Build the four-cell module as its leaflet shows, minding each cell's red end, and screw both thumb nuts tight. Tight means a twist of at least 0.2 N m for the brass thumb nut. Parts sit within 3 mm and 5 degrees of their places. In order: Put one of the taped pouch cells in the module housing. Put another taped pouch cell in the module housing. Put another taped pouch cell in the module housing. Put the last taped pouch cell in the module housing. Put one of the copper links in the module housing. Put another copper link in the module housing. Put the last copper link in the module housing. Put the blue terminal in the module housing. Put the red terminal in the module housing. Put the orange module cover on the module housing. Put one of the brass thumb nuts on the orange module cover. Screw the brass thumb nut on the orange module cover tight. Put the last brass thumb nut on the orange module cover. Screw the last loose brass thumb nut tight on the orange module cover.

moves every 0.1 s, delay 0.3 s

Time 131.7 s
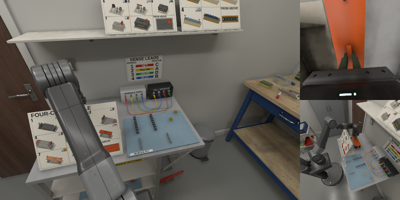C536 R391653421499600501478499598013e428551347

R501496500
R501488500
R503481500
R510481500
R521486503500499500500
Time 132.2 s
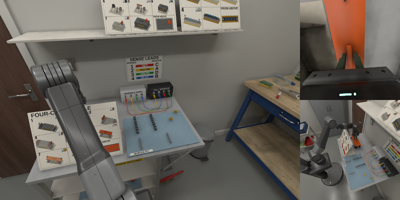C536 R391653421499600501478499598024e428551347

R535493507
R547498510500499500505
R553501510
R555502510500499500504
R555503510
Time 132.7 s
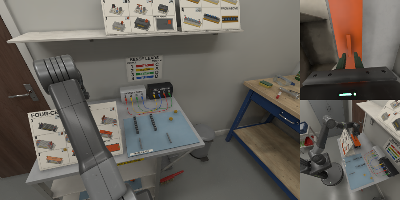C536 R399645423499600501477499597024e434547346

R554504511
R554504511
R554505510500499499503
R554505510
R554506511500499500505
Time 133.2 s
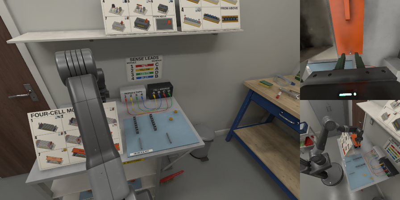C536 R429647429499600501476499597028e448543350

R554506510500499500500
R553506510
R553506510500499499500
R554507510500499499503
R553507510
